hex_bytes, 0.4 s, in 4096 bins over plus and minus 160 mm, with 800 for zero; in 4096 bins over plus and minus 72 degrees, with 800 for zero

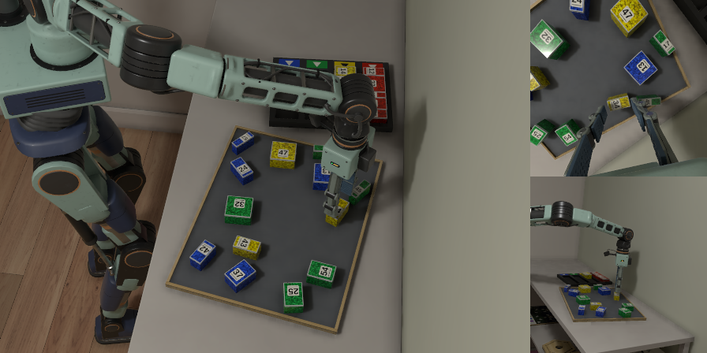R 169 1213 897, 0 100 0, 54 0 84, 54. Base. Camera 1288, 1 79 62, 100 -2 0

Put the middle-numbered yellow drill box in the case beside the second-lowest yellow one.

8048069268008008009B4800800800
